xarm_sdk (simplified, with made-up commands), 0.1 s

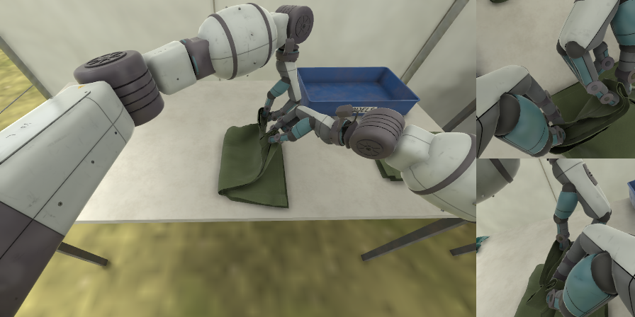R 634 -105 130, 0 80 -60, 100 -2 -3, 0, tips 20 47 152, 25 69 154, 9 56 79. L 747 -100 121, -16 61 -78, 11 80 60, 0, tips 23 -53 152, 30 -70 154, 6 -67 153. Base. Head 0 52. Camera 226 0 536, 62 0 -78, 0 -100 0
right.set_servo_cartesian([634.3, -104.9, 129.5, -176.7, -53.2, 86.2])
right.set_gripper_position(0)
right.move_thumb(20.4, 46.8, 151.6)
right.move_index(24.6, 69.1, 153.7)
right.move_middle(8.6, 55.9, 79.0)
left.set_servo_cartesian([747.0, -100.2, 121.2, 142.6, -11.1, -179.3])
left.set_gripper_position(0)
left.move_thumb(23.4, -52.7, 151.6)
left.move_index(30.1, -70.0, 154.3)
left.move_middle(5.7, -66.9, 153.0)
base.move(0.0, 0.0, 0.0)
head.move(-0.1, 51.6)

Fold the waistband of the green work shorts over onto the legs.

right.set_servo_cartesian([634.0, -123.7, 112.8, -176.5, -55.7, 86.1])
right.move_thumb(23.5, 66.0, 144.9)
right.move_index(28.0, 48.4, 145.0)
right.move_middle(8.6, 55.9, 79.1)
left.set_servo_cartesian([746.6, -119.4, 105.3, 140.6, -10.6, -179.5])
left.move_thumb(24.4, -71.7, 143.5)
left.move_index(29.0, -55.4, 148.2)
left.move_middle(6.3, -62.8, 151.0)
base.move(0.0, -0.1, 0.0)
head.move(-0.2, 51.6)
